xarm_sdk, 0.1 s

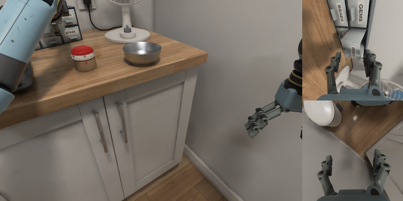R 507 -241 757, -5 0 -100, 0 100 0, 104. L 681 453 974, 73 57 -37, 29 24 93, 65. Camera 161 17 1080, 79 16 -59, 20 -98 0
right.set_servo_cartesian([506.9, -241.2, 756.7, -179.8, -3.1, 180.0])
right.set_gripper_position(850)
left.set_servo_cartesian([680.9, 453.2, 974.5, 111.8, 0.5, 128.3])
left.set_gripper_position(532)

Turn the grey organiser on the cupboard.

right.set_servo_cartesian([506.8, -241.2, 756.6, -179.8, -3.1, 180.0])
left.set_servo_cartesian([680.5, 454.9, 974.6, 111.9, 0.0, 138.3])
